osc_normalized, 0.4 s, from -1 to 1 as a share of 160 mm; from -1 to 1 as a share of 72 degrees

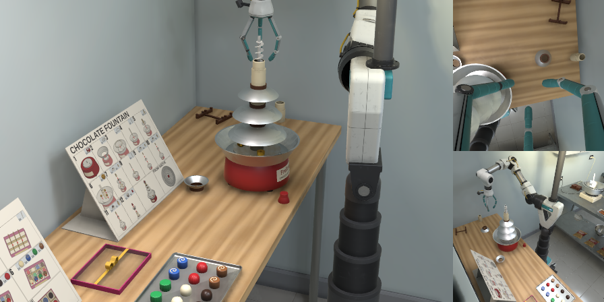R 357 -447 361, 0 -11 -99, -78 -62 7, 61, tips 0 -37 200, 32 18 199, -32 18 200. Base. Camera 104 1889 1078, 14 -90 -42, -99 -16 0

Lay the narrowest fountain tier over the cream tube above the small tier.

[0.021, -0.220, -0.397, 0.025, -0.017, -0.274, 0.30, 0.000, 0.000, 0.000, 0.000, 0.000, 0.000, 0.000, 0.000, 0.000, 0.000, 0.000, 0.000]
